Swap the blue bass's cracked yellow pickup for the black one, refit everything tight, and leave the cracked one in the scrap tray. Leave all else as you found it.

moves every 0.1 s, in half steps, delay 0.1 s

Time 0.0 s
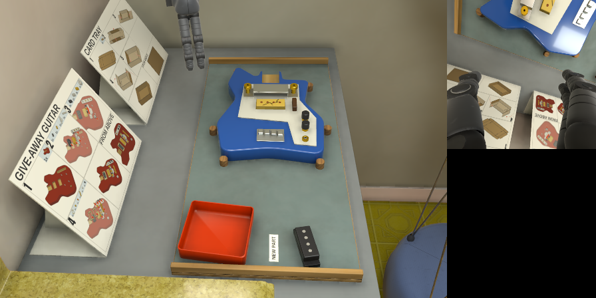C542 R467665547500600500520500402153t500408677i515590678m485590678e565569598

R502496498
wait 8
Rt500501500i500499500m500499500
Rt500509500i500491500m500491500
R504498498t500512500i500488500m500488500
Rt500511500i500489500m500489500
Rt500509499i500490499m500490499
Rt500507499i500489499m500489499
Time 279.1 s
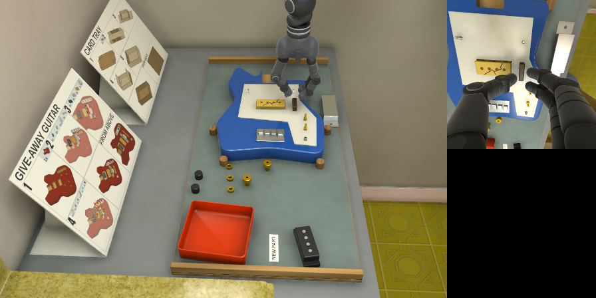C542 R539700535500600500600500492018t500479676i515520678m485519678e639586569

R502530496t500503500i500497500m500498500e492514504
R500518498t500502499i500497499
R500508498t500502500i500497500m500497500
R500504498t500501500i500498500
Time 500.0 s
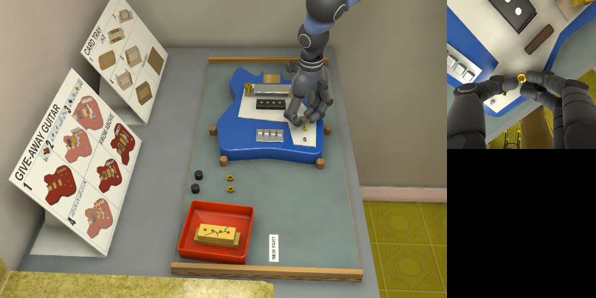C542 R546712517500600500590500544006t500484659i515515661m485508658e634592570

R498498496500560500500t500508495i500492495m500497498e500510504
R498498496502560500500t500509495i500491495
R498498496502560500500
R498498498500560500500t500510495i500489495m500498500
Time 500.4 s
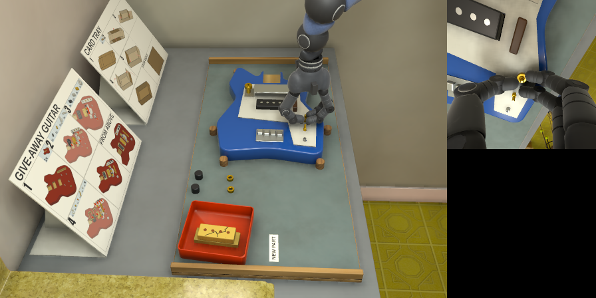C542 R545712517500600500600500500004t500484659i515515661m485505657e633594571

R498498498500560500500e498510504
R498498498500560500500
R500498498502546500500
R502498498500522500500
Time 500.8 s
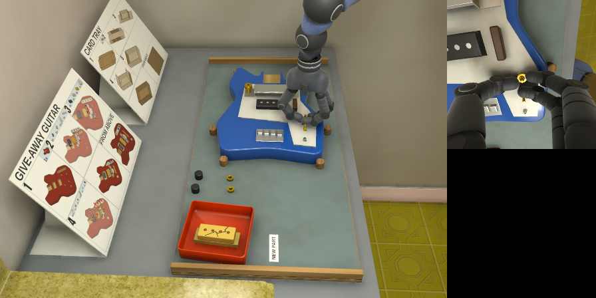C542 R544712517499600500593500463003t500484659i515516661m485504657e633596571

R502498496500506500500
R502496498
R502496498502498500500
hold
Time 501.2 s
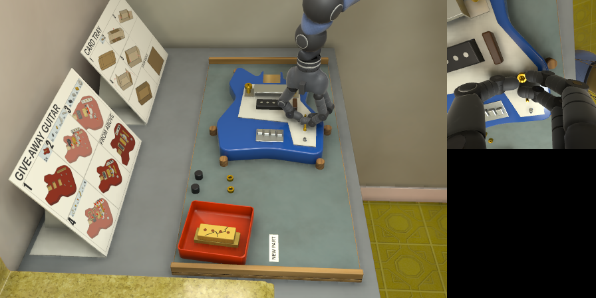C542 R544712517500600500591501458003t500484659i515516661m485503657e633596571

hold
hold
R502498496498498500500t500507496i500491496
R504498496498494500500t500503498i500496498
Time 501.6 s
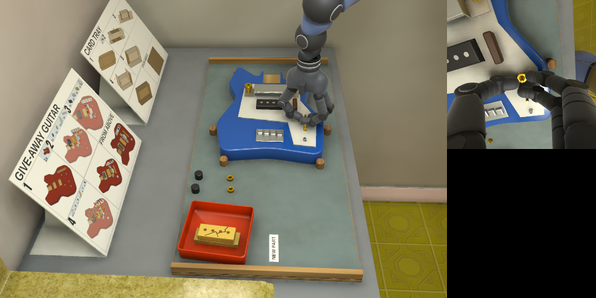C542 R544712517500600500591500459003t500484659i515515661m485503657e633596571

R504498496498484500500t500499500i500501500m500501500
R504498496500472500500t500498500i500503500m500502500
R506498496500446500500t500497500i500504500m500504500
R506498496500422500500t500496500i500505500m500505500e500490496
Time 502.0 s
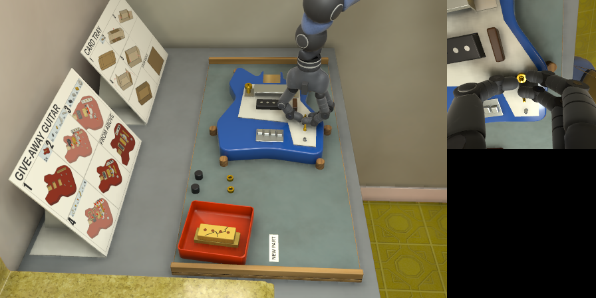C542 R545712517500600500598500481007t500482659i515517661m485505657e633596571

R506498498500412500500t500494500m500512502
R506496498500416500500t500506499i500494499m500500503
R504496498500442500500t500508499i500493499m500499503
R502496498500470500500m500497502e504496500
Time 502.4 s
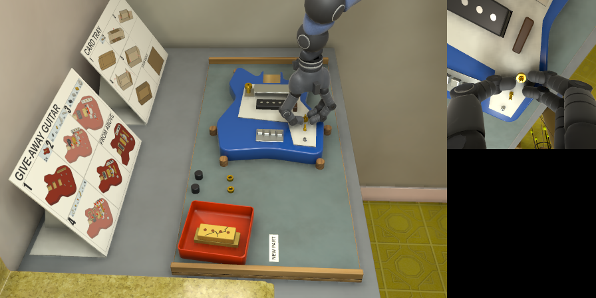C542 R545712517500600500592500539006t500483660i515515661m485509660e634593570

R502498498500488500500t500501499i500494499m500497500
Rt500503498i500497498m500499499
Rt500506496i500494497m500497498
Rt500509495i500493496m500496497
hold
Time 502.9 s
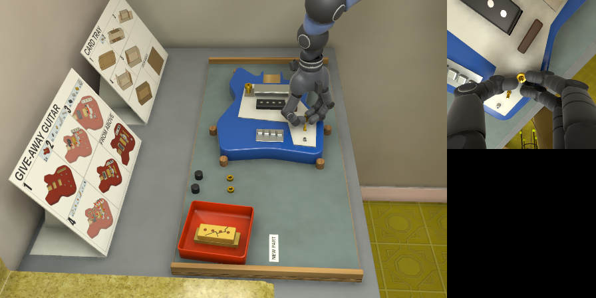C542 R546712517500600500591500542005t500484659i515515661m485506658e634593570

R502498498500508500500t500513492i500489494m500494496
R502498498500516500500t500515491i500487493m500494497
R500498498500526500500
R500498498500532500500t500516490i500486492m500496498
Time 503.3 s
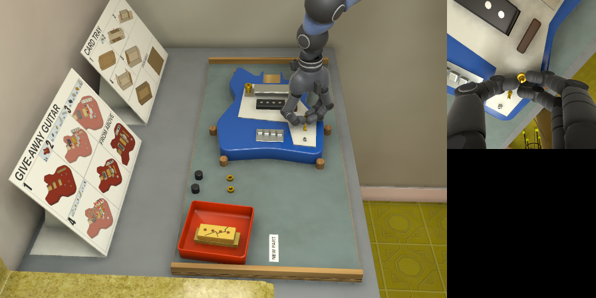C542 R545712517500600500594500535002t500484659i515516661m485501655e634593570

R502498498500526500500t500515490i500485492m500498499
R502498498500518500500
R502498498500514500500e502502502
R502498498500514500500
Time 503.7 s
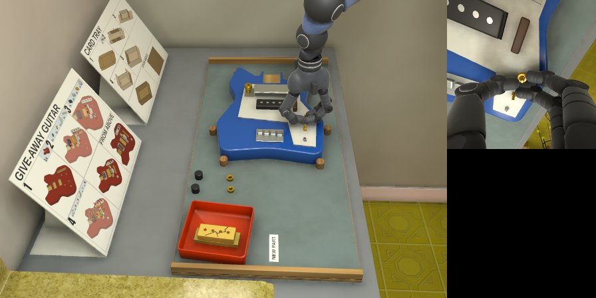C542 R545712517500600499598500518000t500485660i515516661m485499655e634594571

R502498498500514500500
R502496498500496500500
hold
hold
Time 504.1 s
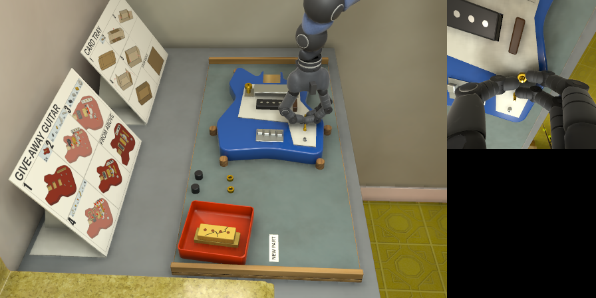C542 R545712517501600499598500518000t500485660i515516661m485500655e633594571

Rt500516490i500483492m500497500
hold
R502498498500504500500
R500498498500512500500
R500498498500518500500
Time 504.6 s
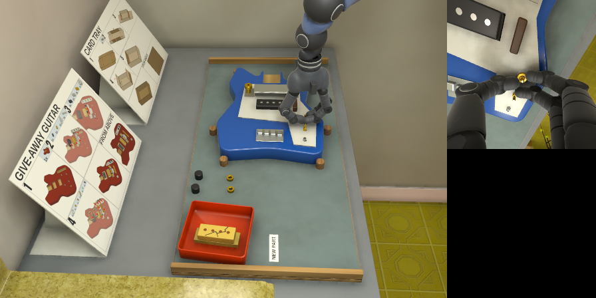C542 R545712517501600499599500514000t500485660i515516662m485499656e633594571

hold
R502498498
hold
hold
R502500498502502502500t500510494i500489495m500499499
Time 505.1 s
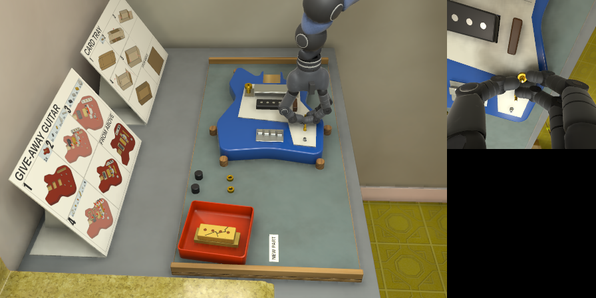C542 R545712517501600499600499509000t500485660i515516662m485499656e633594571

Rt500503499i500497499
R502498498t500499500i500501500m500501500
R502494498t500497500i500503500m500503500
R502478498t500496500i500504500m500504500
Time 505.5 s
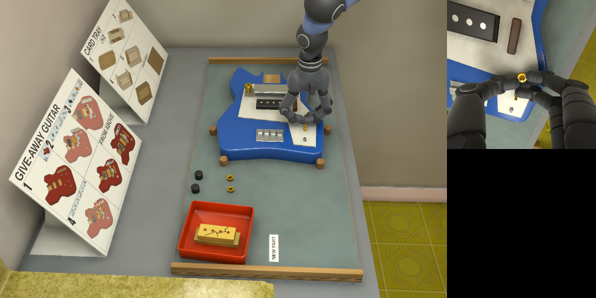C542 R545711517500600500600500509003t500483660i515517662m485500656e634594571

R498458494t500499500i500501500m500501500
R483450479502502500500t500494499i500506499m500515502e485472481
R464456460i500506499m500518504e462470470
R445472441500504500500i500503499m500517504e438480460
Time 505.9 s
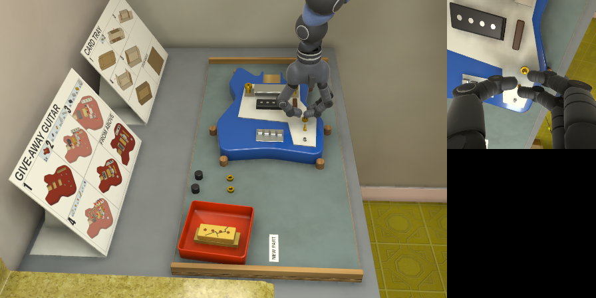C542 R539702512500600500600500507019t500478659i515523661m485514658e630589567

R436490430500506500500t500498499i500500499m500510502e422492455
R432498426500506500500m500505501e417496451
R432498424500506500500e419498449
R432498424500506500500e423502448
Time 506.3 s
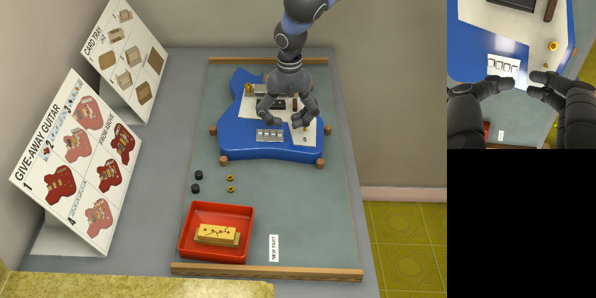C542 R524702496501600500600499502023t500477658i515522660m485521660e613586556

R434498426500506502500e427504446
R434498426500506502500e427506444
R432496426500506502500e429506442
R432496426500506502500e431508438
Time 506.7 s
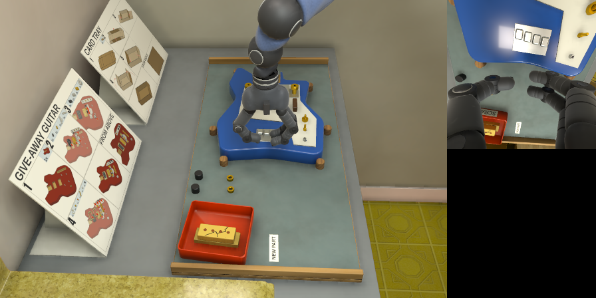C542 R509702481501600500600499498023t500476659i515522660m485521660e596586543

R432498426500506502500e434510436
R434498426500506502500e436512434
R438504428500506502500e438516434
R451526445500504502500e447528451
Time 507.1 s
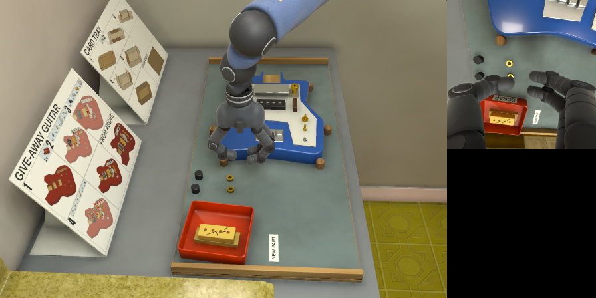C542 R496702467501600500600499494023t500476659i515522660m485521660e582588528

R466548462e458538470
R485558483500502502500e473540488
R498554496
R504540498
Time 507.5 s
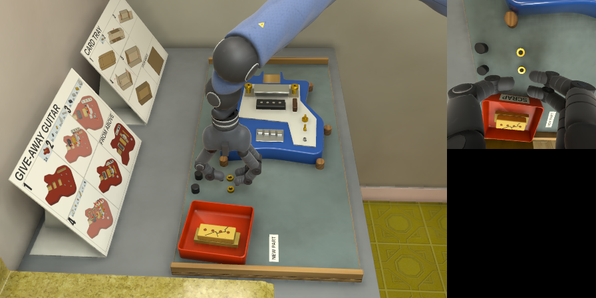C542 R491714463500600500600500492023t500476659i515522660m485521660e575595523

R504528496
R502512496
R500504498
hold
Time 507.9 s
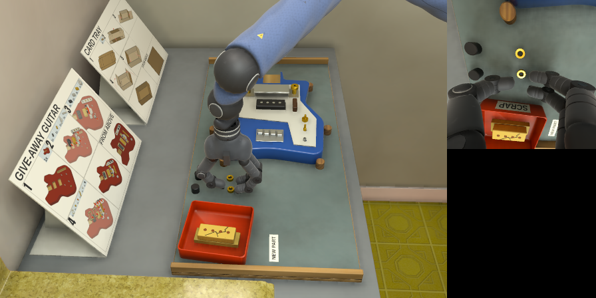C542 R491718462500600500600500492023t500476659i515522660m485521660e574597524

hold
hold
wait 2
R502502498
R502508498t500502500i500499500m500499500
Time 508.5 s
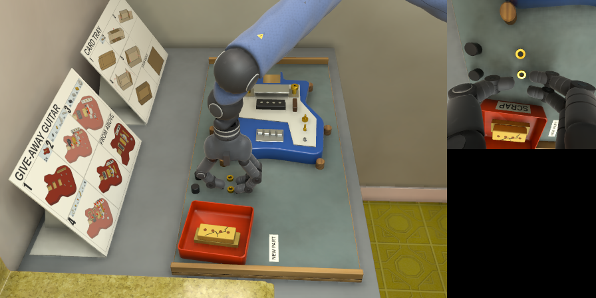C542 R491719462500600500600500492023t500476659i515522660m485521660e574598524

R502510498t500504499i500497499m500497499
R500508496t500502500i500499500m500499500
R500506496t500504499i500497499m500497499
R502506498t500499500i500499500m500500501
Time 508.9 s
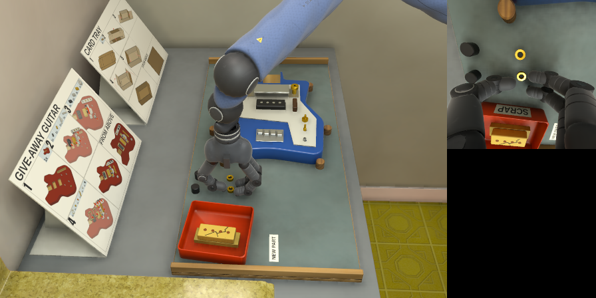C542 R491721462500600500600500492017t500480658i515520660m485519659e573599524

R502506498
R502504498t500498501
Ri500501500
R500498498
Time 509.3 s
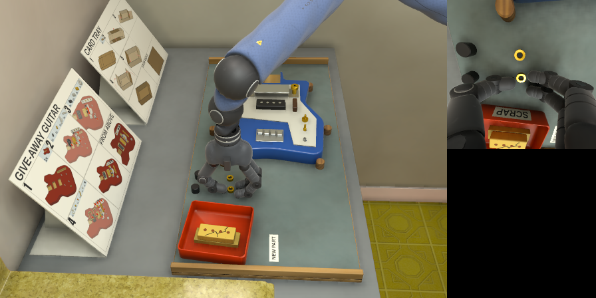C542 R491722462500600500600500492019t500478659i515520660m485520660e573600524

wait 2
Rt500505500i500495501m500495500
hold
Rt500505500i500495500m500495500
Rt500504500i500494500m500495500
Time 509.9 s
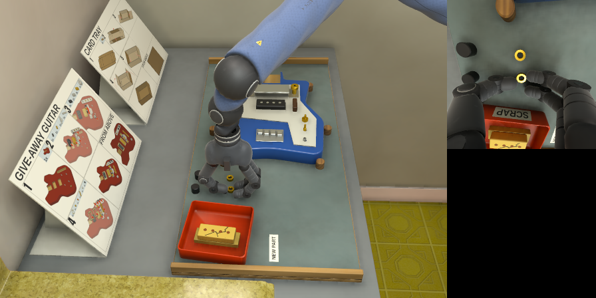C542 R491722462500600500600500492010t500483659i515516661m485515660e573600524

Rt500503500i500494500m500495500
Rt500498500i500499500m500495500
Rm500494499
Rt500502498i500497498m500499499
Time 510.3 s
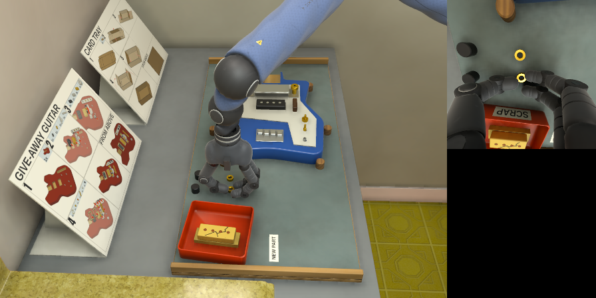C542 R491722462500600500600500492007t500482659i515514661m485509660e573600524

Rt500505498i500496498m500499499
hold
Ri500495498m500499499
Rt500505497i500494497
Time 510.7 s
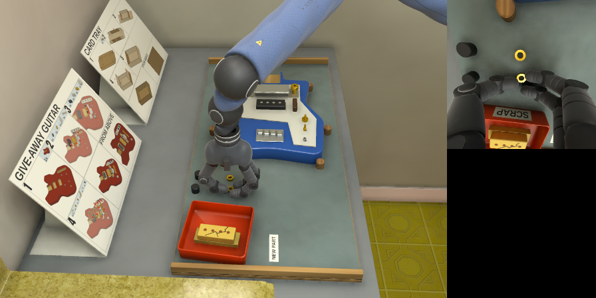C542 R491722462500600500600500492006t500483659i515515661m485509659e573600524

hold
hold
R502478498
R502456498
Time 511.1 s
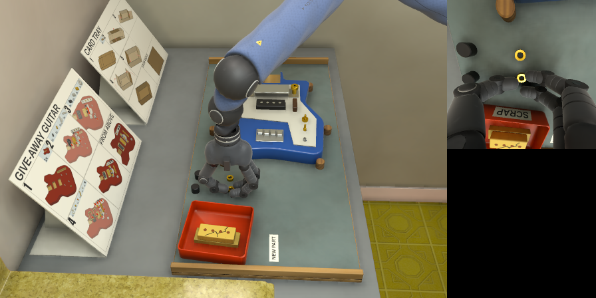C542 R491721462500600500600500492006t500484659i515515661m485508659e574599524

R502432498500498500500
R508420502500496500500
R529424520500488500500e535452518
R554442539500476498500e550456537
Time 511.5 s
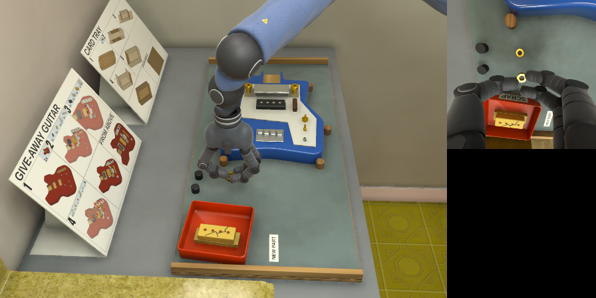C542 R494706464499600500600501497006t500484659i515515661m485508659e579590526

R569468554500468500500e559472555
R577488558500466500500e562484564
R579496559500464498500e564490564
R579498559500464498500e565492560
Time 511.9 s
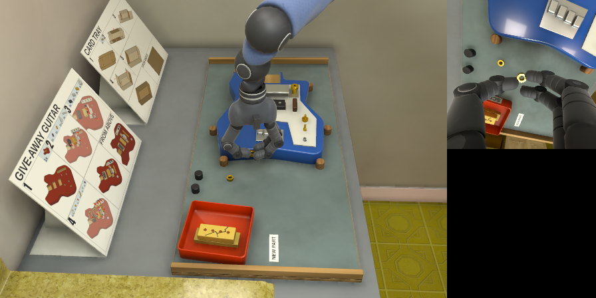C542 R512702478499600500597501526006t500484659i515515661m485508659e594584540

R579500559500464498500e569494560
R579496559500464498500e573494558
R581498561500464498500
R579496559500464498500
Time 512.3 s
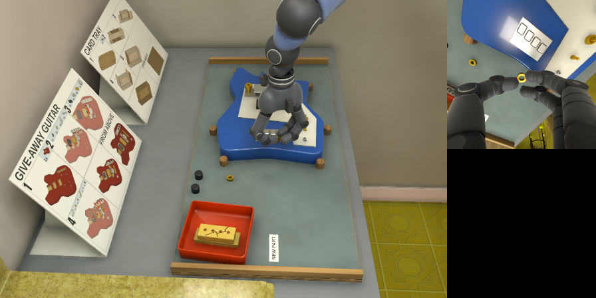C542 R530702492499600500586501551006t500484659i515515661m485508659e611583553

R573496554500468498500
R565498548500472498500
R554500539500474498500e556502533
R544500531500478500500
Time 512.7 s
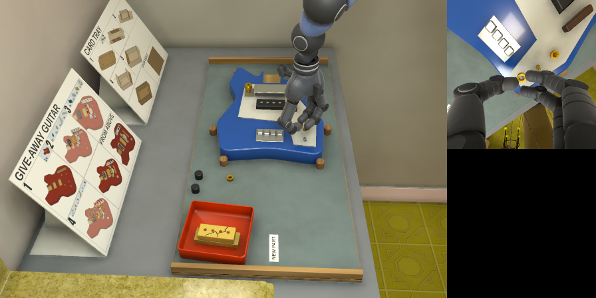C542 R542702501499600499575501567006t500484659i515515661m485508659e626583562

R533504522502486500500
R523508515502492498500
R512506507500496498500
hold
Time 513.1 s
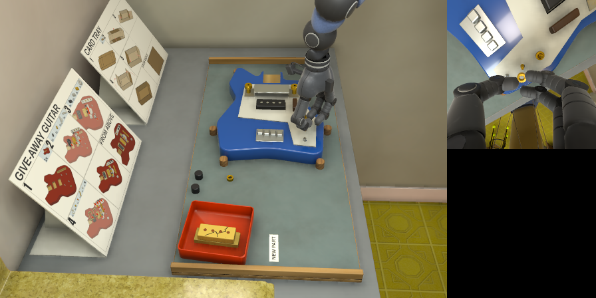C542 R547704505500600500569500572006t500484659i515515661m485508659e631584565

hold
Rt500504498i500493496
R500496498
R498498500
R494500502
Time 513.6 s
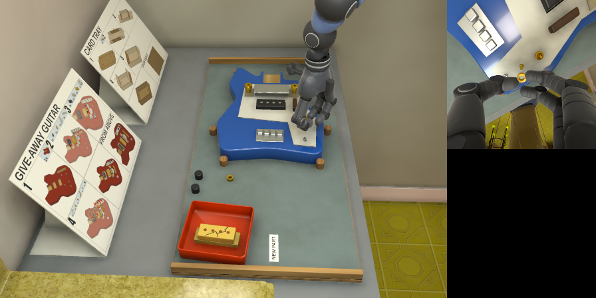C542 R547704505500600500569500572006t500484659i515515661m485508659e631584565

R492500504
R494500504
R496502504
R496502502
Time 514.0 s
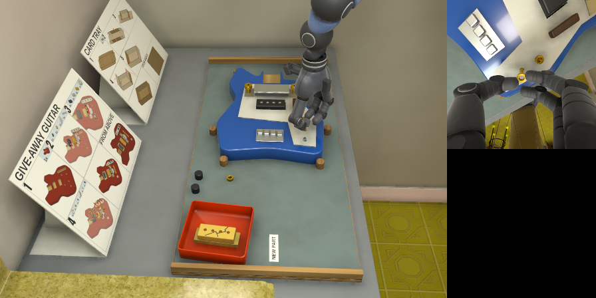C542 R545705507500600500569500572006t500484659i515515661m485508659e630585565

R496502500
R498504500
R500506498
R502506498
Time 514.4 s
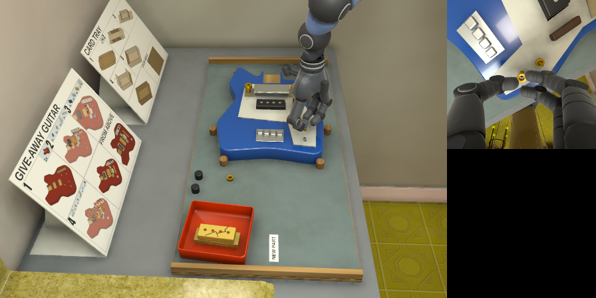C542 R544707507500600500569500572006t500484659i515515661m485508659e629586565

R502506498
R502506498
hold
R500500496
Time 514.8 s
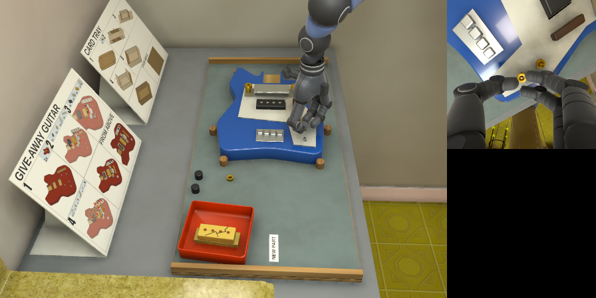C542 R545708507500600500569500572006t500484659i515515661m485508659e629587565

hold
hold
R502496498
hold
R502500498
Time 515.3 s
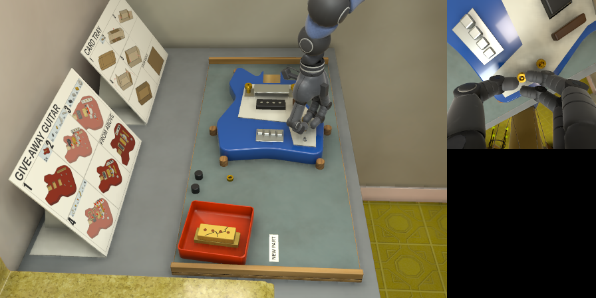C542 R545708507500600500569500572006t500484659i515515661m485508659e629587565

R502504498
R500506498
R500506498
R502506498
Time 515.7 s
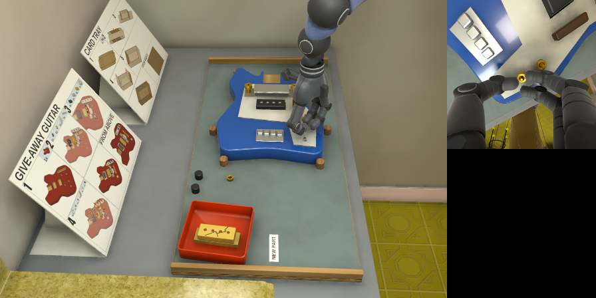C542 R544710507500600500569500572006t500484659i515515661m485508659e628588566

R502508498e498502500
R500506498e498502500
R502496498e502506504
R502496498
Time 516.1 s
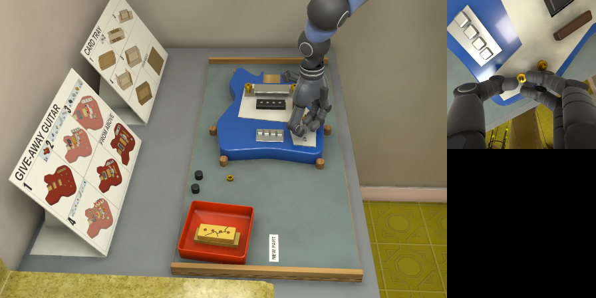C542 R545711507500600500569500572006t500483659i515515661m485508659e628588565

hold
hold
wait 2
R500498496500508500500
R500500496502524500500t500506498i500492496m500498499
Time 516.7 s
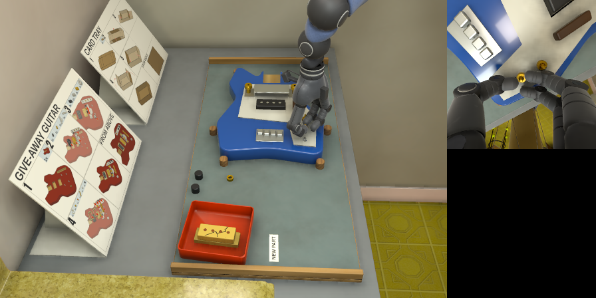C542 R545711507500600500571500570006t500483659i515515661m485508659e628588566

R498500496502552500500i500491496
R496500494502580500500t500506497
R496500496500594500500e496518506
R494500496500596500500
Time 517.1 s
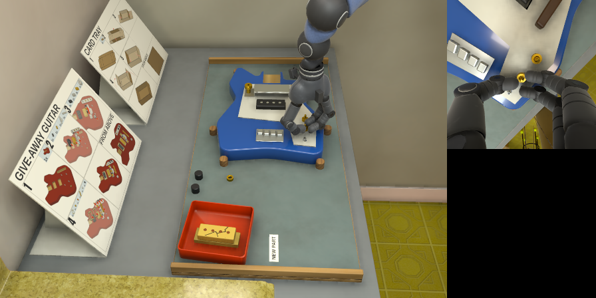C542 R544711507500600500597500526005t500484659i515515661m485506658e627591566

R494500498500596500500
R494500498500596500500e494518504
R494500500502596498500
R496500500502596498500
